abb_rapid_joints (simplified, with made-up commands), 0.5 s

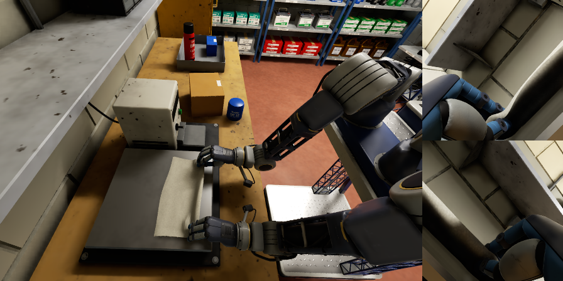R joints -39 68 -16 102 32 -76 8, 812 80 88, 82 3 -58, 58 2 82, 0, tips 12 30 104, 18 39 104, 3 38 105, -10 38 102. L joints 39 69 20 102 -35 -74 -10, 821 290 88, 82 -3 -58, -58 2 -82, 0, tips 14 -29 103, 18 -39 105, 4 -33 102, -10 -38 103. Torso joints 670. Camera 794 441 618, -3 -66 -75, -100 -2 5
T_ROB_R: MoveAbsJ [-39.1,68.5,-16.1,102.5,31.6,-75.8,7.7], v10, fine, tool0;
T_ROB_R: g_MoveTo 0.0;
T_ROB_R: Set_thumb [11.9,30.3,104.2];
T_ROB_R: Set_index [17.9,38.9,104.4];
T_ROB_R: Set_middle [3.4,37.8,104.8];
T_ROB_R: Set_ring [-10.5,38.3,101.7];
T_ROB_L: MoveAbsJ [39.4,69.4,20.0,102.5,-34.7,-73.6,-10.2], v10, fine, tool0;
T_ROB_L: g_MoveTo 0.0;
T_ROB_L: Set_thumb [13.9,-28.5,102.8];
T_ROB_L: Set_index [18.1,-39.3,104.6];
T_ROB_L: Set_middle [4.0,-33.4,102.5];
T_ROB_L: Set_ring [-10.5,-38.1,102.6];
Set_torso [669.7];

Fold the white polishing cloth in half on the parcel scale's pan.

T_ROB_R: MoveAbsJ [-39.3,68.4,-16.0,102.9,31.7,-76.1,7.8], v10, fine, tool0;
T_ROB_R: g_MoveTo 8.0;
T_ROB_R: Set_thumb [12.8,22.3,104.2];
T_ROB_R: Set_index [17.9,56.1,106.5];
T_ROB_R: Set_middle [3.6,55.1,105.8];
T_ROB_R: Set_ring [-10.6,57.0,102.9];
T_ROB_L: MoveAbsJ [39.7,69.0,20.3,105.3,-32.3,-75.8,-12.3], v30, fine, tool0;
T_ROB_L: g_MoveTo 9.5;
T_ROB_L: Set_thumb [12.9,-21.8,103.9];
T_ROB_L: Set_index [18.0,-52.7,104.7];
T_ROB_L: Set_middle [2.9,-59.8,106.5];
T_ROB_L: Set_ring [-11.6,-56.7,102.6];
